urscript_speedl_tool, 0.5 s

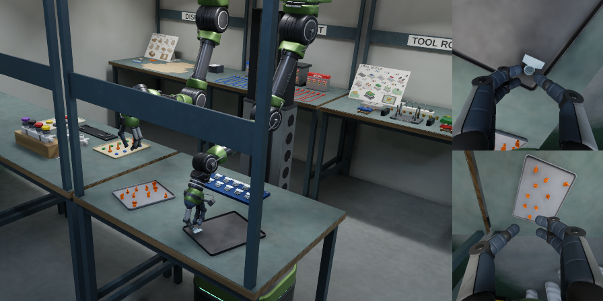R -375 678 1718, 0 100 0, 85 0 -52, 26, tips 0 -22 145, 12 21 147, -12 21 147. L -84 869 1428, 1 100 5, -52 5 -85, 20, tips 0 19 145, 12 -18 147, -12 -18 146. Base. Camera 1727, 2 37 93, 100 -4 0

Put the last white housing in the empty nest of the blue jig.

speedl(in_tool([0.000, 0.000, 0.000, 0.00, 0.00, 0.00]), a=5) # right
rq_move(202) # right
set_thumb([0.000, 0.000, 0.000]) # right
set_index([0.000, 0.000, 0.000]) # right
set_middle([0.000, 0.000, 0.000]) # right
speedl(in_tool([0.001, 0.002, 0.029, 0.00, 0.00, 0.00]), a=5) # left
rq_move(213) # left
set_thumb([0.000, 0.002, 0.000]) # left
set_index([0.000, 0.000, 0.000]) # left
set_middle([0.000, 0.000, 0.000]) # left
set_base([0.000, 0.000, 0.000])
